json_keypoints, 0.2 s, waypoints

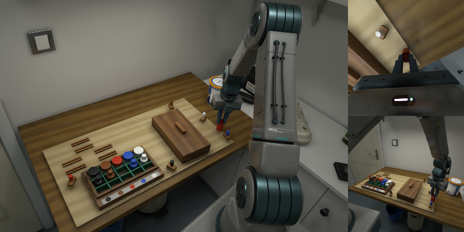R 424 -359 75, 0 0 -100, -59 -81 0, 15. Base. Camera -8 389 787, 52 -55 -65, -67 -74 9
{"arm": {"points": [423.4, -358.9, 194.8, 434.0, -344.7, 74.9, 413.3, -372.8, 74.8]}, "base": [0.0, 0.0, 0.000]}

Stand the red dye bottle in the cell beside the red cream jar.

{"arm": {"points": [425.9, -339.2, 232.0, 435.5, -326.6, 112.0, 417.1, -351.6, 111.9]}}
